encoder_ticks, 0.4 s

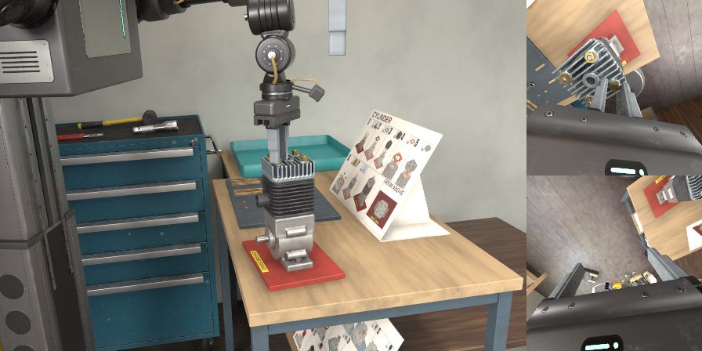R joints 128 25 -129 83 -74 36 141, 585 -294 498, 0 0 -100, 0 100 0, 110. L joints 96 -2 -110 92 -69 5 -22, 476 -1 266, 0 0 -100, -44 -90 0, 23. Torso joints 917. Base. Camera 567 -980 518, -12 95 -29, 99 12 -4
3502,2335,580,2993,1208,2456,3655,110,3137,2028,796,3100,1257,2102,1798,23,917,0,0,2048

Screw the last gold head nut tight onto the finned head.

3504,2334,580,2991,1207,2458,3653,110,3139,2028,796,3104,1257,2103,2385,23,915,0,0,2048
